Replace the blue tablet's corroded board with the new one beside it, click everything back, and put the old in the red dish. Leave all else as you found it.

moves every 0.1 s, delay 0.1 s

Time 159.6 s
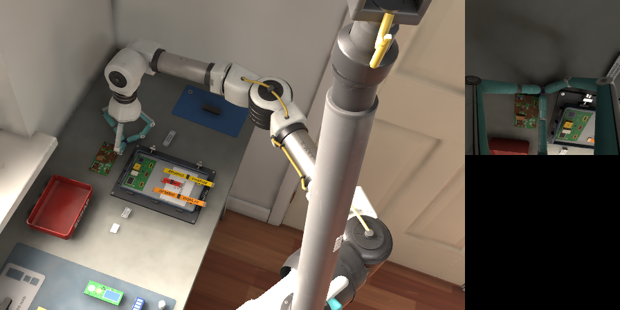C556 R457817459496599491578497437010t500489667i510506667m489507668e545736440

R500491498
R500494499
hold
hold
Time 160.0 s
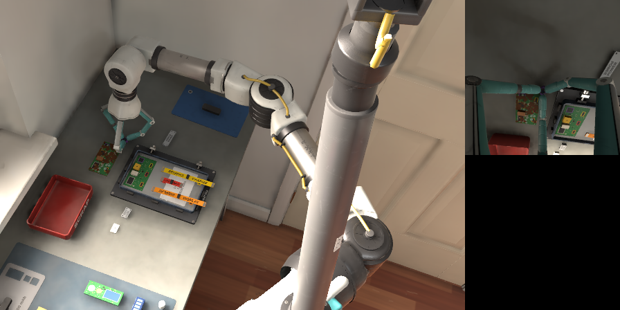C556 R457814459496599491578497437010t500489667i510506667m489507668e545734440

R500494499
R501490498500501500500
R504487494500507500500
R508487488500514500500
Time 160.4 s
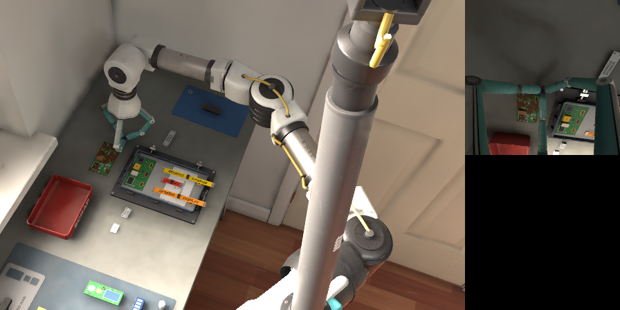C556 R457813459496599491577497437010t500489667i510506667m489507668e546734440

R514491481500523500500e523490509
R519495474500531500500
R523498471500537500500
R523499470500538500500
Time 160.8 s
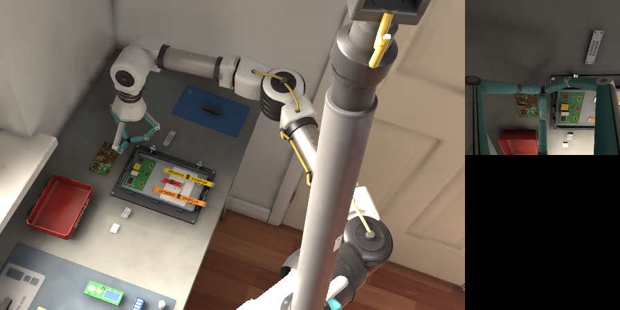C556 R461810453493600493556498417010t500489667i510506667m489507668e556729444

R520500475499532500500
R515502480499524500500
R508505488499514500500
R504506494499507500500
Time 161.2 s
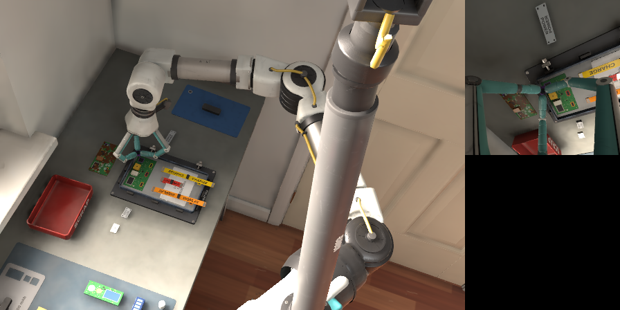C556 R468811445491599496522498402010t500489667i510506667m489507668e564727446

R501504497
R500502498
hold
hold
